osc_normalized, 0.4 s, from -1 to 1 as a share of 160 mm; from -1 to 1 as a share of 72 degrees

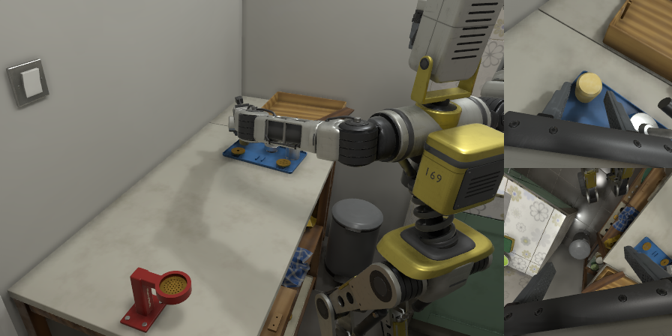R 284 -190 1272, 0 0 -100, 0 100 0, 110. L 712 211 863, 65 -31 -70, -43 -90 0, 54. Base. Camera -579 773 1533, 78 -36 -51, -41 -91 2

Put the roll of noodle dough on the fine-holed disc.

[0.000, 0.000, 0.000, 0.000, 0.000, 0.000, -1.00, 0.107, -0.048, -0.116, 0.000, 0.000, 0.000, 0.02, 0.000, 0.000, 0.000]
